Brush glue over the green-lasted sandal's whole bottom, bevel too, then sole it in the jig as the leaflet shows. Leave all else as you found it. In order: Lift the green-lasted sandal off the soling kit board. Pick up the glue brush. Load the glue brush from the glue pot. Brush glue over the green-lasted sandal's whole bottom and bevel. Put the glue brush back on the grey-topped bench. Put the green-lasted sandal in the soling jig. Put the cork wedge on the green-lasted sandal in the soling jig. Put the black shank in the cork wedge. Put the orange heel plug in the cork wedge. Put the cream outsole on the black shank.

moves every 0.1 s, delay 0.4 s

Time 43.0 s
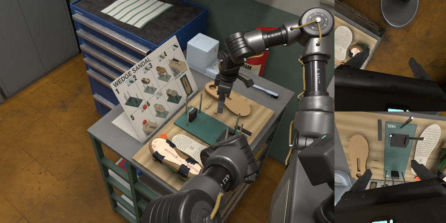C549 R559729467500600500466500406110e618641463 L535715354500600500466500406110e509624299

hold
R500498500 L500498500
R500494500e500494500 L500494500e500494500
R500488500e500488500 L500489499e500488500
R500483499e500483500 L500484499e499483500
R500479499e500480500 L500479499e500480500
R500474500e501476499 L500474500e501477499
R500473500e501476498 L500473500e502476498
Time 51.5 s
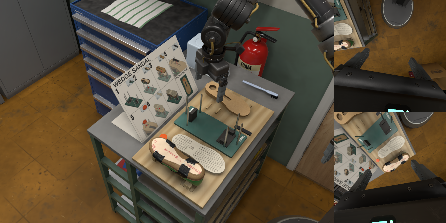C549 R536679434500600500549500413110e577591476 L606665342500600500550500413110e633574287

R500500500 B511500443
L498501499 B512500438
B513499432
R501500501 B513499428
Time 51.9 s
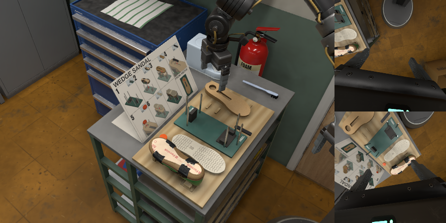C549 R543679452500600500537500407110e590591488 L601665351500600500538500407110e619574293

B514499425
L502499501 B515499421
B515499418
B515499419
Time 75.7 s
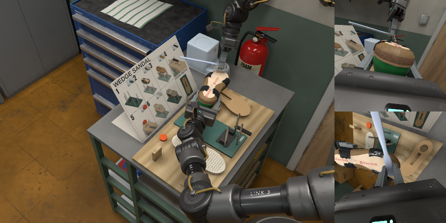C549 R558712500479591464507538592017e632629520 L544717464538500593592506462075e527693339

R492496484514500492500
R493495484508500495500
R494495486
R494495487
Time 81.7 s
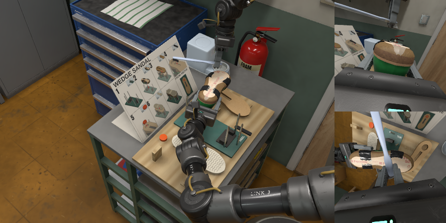C549 R550698487489597479510522597017e618612507 L544717464538500593592506462074e527694339

hold
hold
hold
L501498499
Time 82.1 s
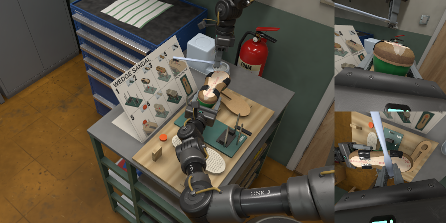C549 R550699487489597479510522597017e618612507 L544717464538500593592506462074e527694339

hold
L501498499
L501498500
hold
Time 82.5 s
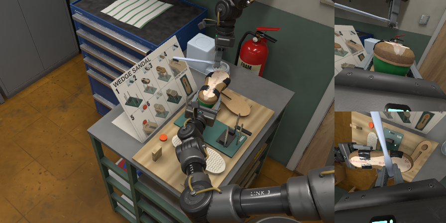C549 R550699487489597479510522597017e618612507 L544717464538500593592506462074e527694339

R502499501
R507496504501498502500 L500498500501500500500
R514493509503496505500 L499498500501501501500
R524489517505493508500 L498497501500501503500
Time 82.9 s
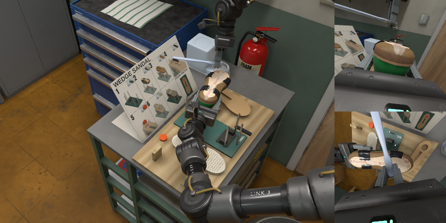C549 R550699487489597479510522597017e618612507 L544717464538500593592506462074e527694339

R532488525507490511500 L497496501500502504500
R536489533508488513500 L497496502499502504500
R536494537509488513500 L496496502499502504500
R531501541509488512500 L497497501500501503500
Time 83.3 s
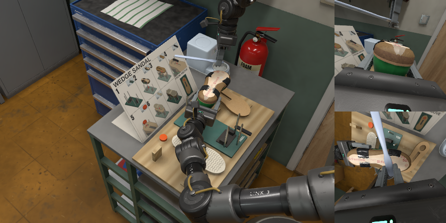C549 R554697490486597482505519598017e627610512 L543717464539500592592507462074e526692340

R526509543508489511500e551514517 L498498500501501501500
R519517543507490511500e544523515
R514523543506492510500e536532513
R509528543505494508500e523530509
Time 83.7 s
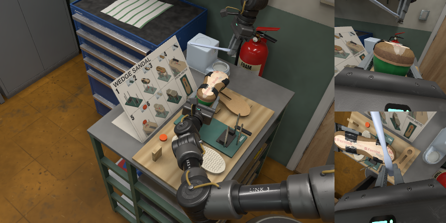C549 R568693504470595490486506599017e651611522 L542716465541505591590512459074e524689341

R504532542504495506500
R499534540504496505500
R497536538504497504500
R496537537503497504500e494528503
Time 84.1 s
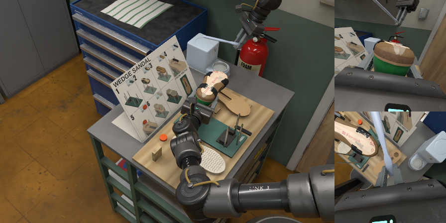C549 R576701523457590493472494596017e666622528 L541716465541505591590513458074e524689342

R495537537503497504500e490532502
R496538537502497504500e485529501
R496537536502497504500
R495536532503497504500
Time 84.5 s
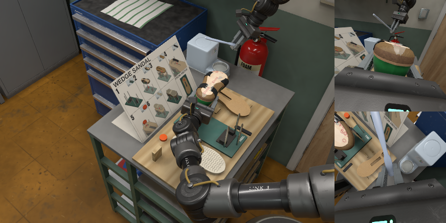C549 R575716540452588495467487594017e665632529 L541716465541505591590513458074e524689342

R495537526502498503500
R495538518501499502500
R495540510
R496539504501500501500
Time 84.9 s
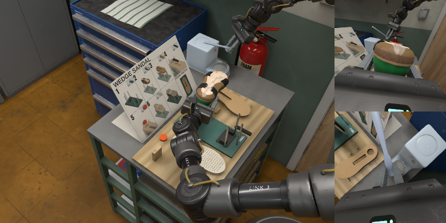C549 R574732556448585495463483591017e657645529 L541716465541505591590513458074e524688342

R496535501
R497532499
R498529498
R499522499
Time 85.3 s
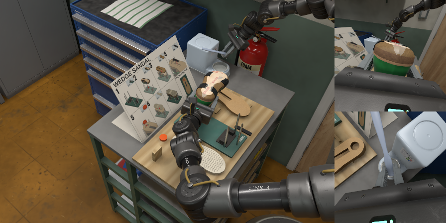C549 R572749563446584495462480590017e648659525 L541716465541505591590513458074e524688342

R500516499
R500508499
hold
hold
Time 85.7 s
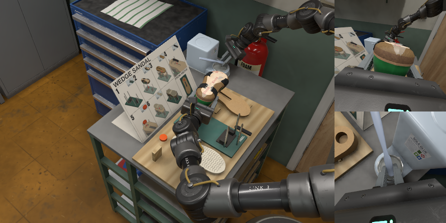C549 R571762564446584496462480590017e642670520 L541716465541505591590513458074e524688342

hold
hold
hold
hold
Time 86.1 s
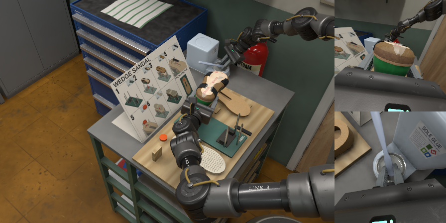C549 R571766564445584496462480590017e641673519 L541716465541505591590513458074e524688342

hold
R501497499
R501495499
R500493500
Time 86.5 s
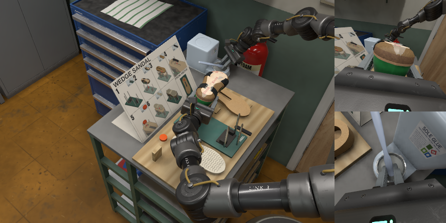C549 R571766564445584496462480590017e641673519 L541716465541505591590513458074e524688342

R500491500
R500490500
R501488499
R501482499
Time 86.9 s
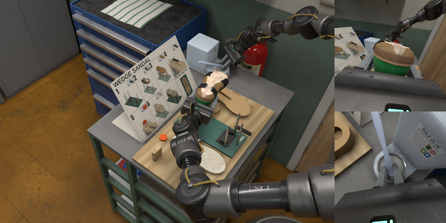C549 R571764564445584496462480590017e642671520 L541716465541505591590513458074e524688342

R501473499
R502462498
R503453494
R505448485499500499500
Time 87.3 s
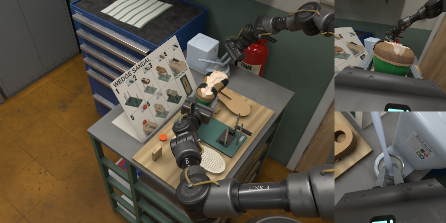C549 R571760564445584496462479590017e645665522 L541716465541505591590513458074e524688342

R506450475497501498500
R505454467497503497500
R505458462497503497500
R505460460496503497500
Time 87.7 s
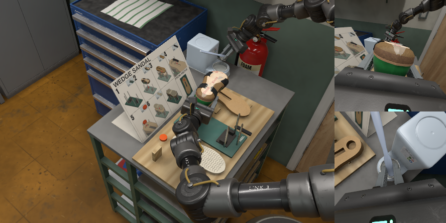C549 R572743562445584497463479590017e654650528 L541716465541505591590513458074e524688342

R505459459496503496500
R504460459496503496500e511475499
R503461459496504496500e507476498
R501462457496505495500e500477497
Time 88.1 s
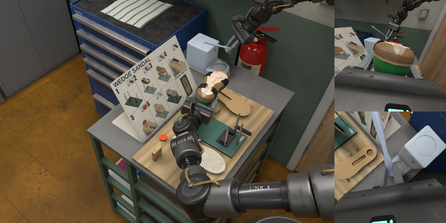C549 R575724548448585496466484592017e665637530 L541716465541505591590513458074e524688342

R498464456495505494500e492477496
R492468454493507493500e482477495
R487474453492509491500e470477493
R479482452491510490500e458479490
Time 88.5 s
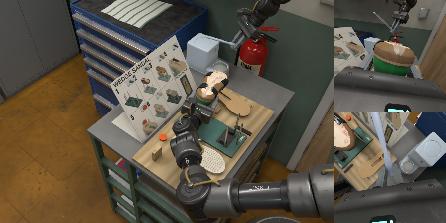C549 R576708531452588494470490595017e669627529 L541716465541505591590513458074e524689342

R472489453490512489500
R467498456489513488500
R465504461489513488500
R466509469490512489500
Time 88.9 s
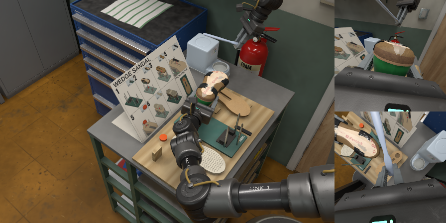C549 R573695512461592490481502598017e657618526 L541716465541505591590513458074e524688342

R470511475491510491500
R479510483494507494500
R488506490497504497500
R495502496498502499500
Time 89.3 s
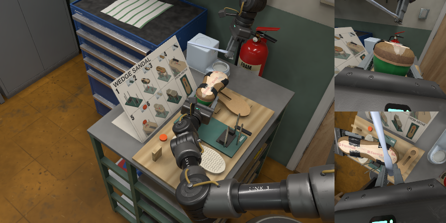C549 R559695494475595482501519598017e633616518 L541716465541505591590513458074e524688342

hold
hold
hold
hold
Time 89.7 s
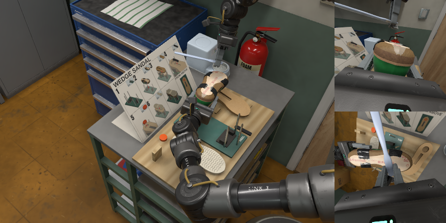C549 R550699488481595476512526596017e624619513 L541716465541505591590513458074e524688342

hold
R501499499
hold
hold
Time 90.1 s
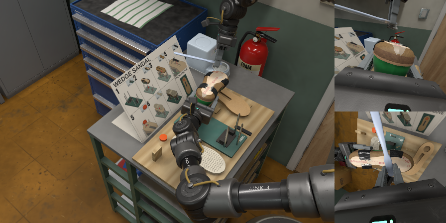C549 R550699488481595476513527595017e624619513 L541716465541505591590513458074e524688342

hold
R496499493
R491498485
R486497475
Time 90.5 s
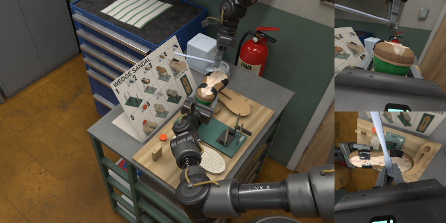C549 R550699488481595476513527596017e624619514 L541716465541505591590513458074e524688342

R484497467
R485497463
R487496462e481496484
R489495466497500501500e487498489 L501497499498500501500
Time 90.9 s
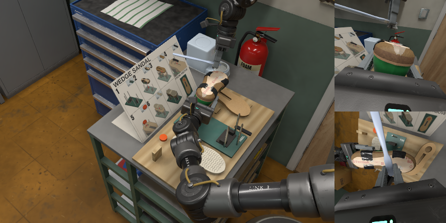C549 R548698484481595476513527595017e620619511 L541716465541505591590513458074e524688342

R491494470494500503500e493503495 L501495499494500503500
R492494475496501503500 L500493498492500504500
R493493479500502503500 L500493498491500504500
R494493483506503501500 L499494498493500503500
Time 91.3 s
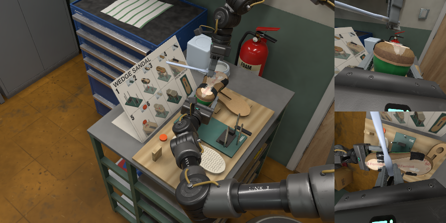C549 R541697469481595476513527595017e612618505 L541716465541506591590513458074e524688342

R496495487510504499500 L500495498496500502500
R498503493506502499500
R500511499499499500500 L500498499502500499500
R502516508492497501500 L501502502505500497500
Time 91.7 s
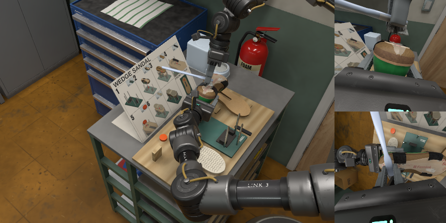C549 R538695459477594473514530594017e609617501 L541714465540521589589512457074e519679341

R505518515489497501500 L502503504509500496500
R508518519496498498500 L502502503512500495500
R509517520505499496500 L501501501512500496500
R508513518506499497500 L500499499509500497500
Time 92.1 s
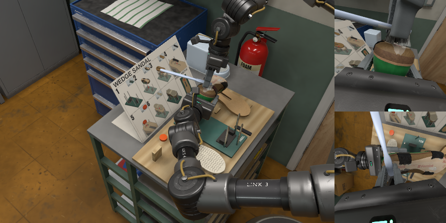C549 R537697456478595478515526595017e608619501 L541714464540522589589512457074e520680341

R507510519503500498500
R508509523
R510509525
R510509525
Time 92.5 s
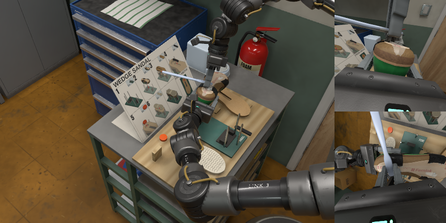C549 R540703464481595474513528595017e610623504 L541717466541507591590512458074e524688342

R510508522
R510508519501500500500
R511508518
R512507517
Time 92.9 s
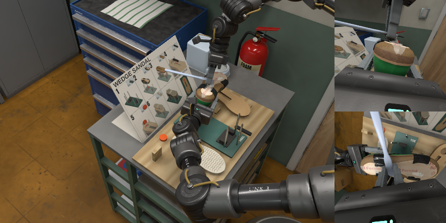C549 R543707474482595475513527595017e614624508 L541717466541507591590512458074e524688342

R511506515
R508505512
R506504509e505499503
R505503507
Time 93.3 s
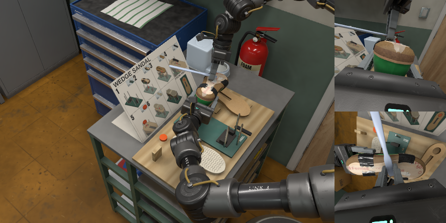C549 R547710482482595476513527596017e619626512 L541716465541506591590512458074e524688342

R505502507
R505502507
R506502508
R505503508
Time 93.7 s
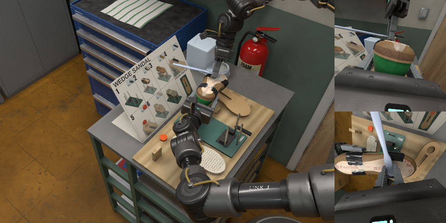C549 R550712487482595476513527595017e622626514 L541716466541506591590513458074e524688342

R505503507
R505503507
R505503507
R505503508498500501500
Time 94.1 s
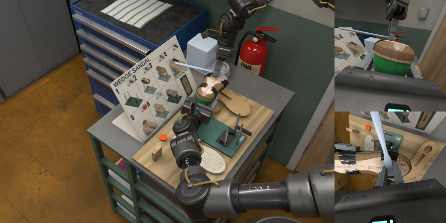C549 R552713491482595476513527595017e624627515 L541716465541505591590513458074e524689342

R505503508495500503500
R505504509491499506500
R504504510486499510500
R502504512481500515500
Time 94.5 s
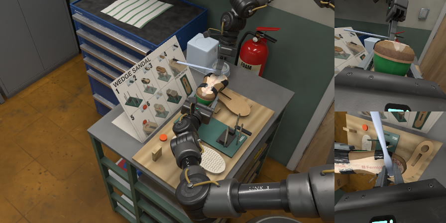C549 R554715494482595476513527595017e627628517 L541716465541505591590513458074e524689342

R501502513478501520500
R501501512480501519500
R501501510484500515500
R503501504491500509500
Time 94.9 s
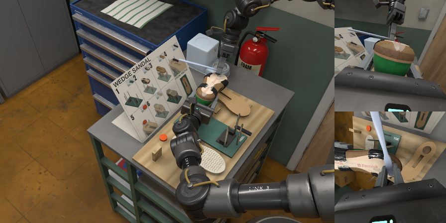C549 R556716498472588461508543590017e637636523 L541716465541505591590513458074e524689342

R505502498
R510503495
R514505495
R513504496
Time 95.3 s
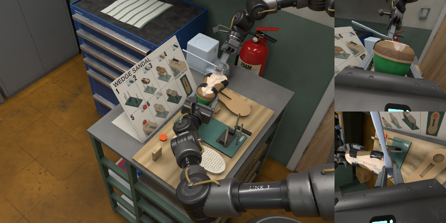C549 R556717503454566440496565575017e648647526 L541716466541506591590513458074e524688342

R509503497
R501500498
R494498500
R489496501
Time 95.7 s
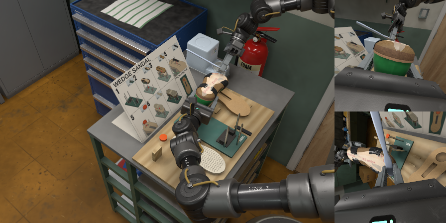C549 R561719502453565440496566575017e653648528 L541716465542506591590513458074e524688342

R487495502
R488495503
R492496502
R499499500
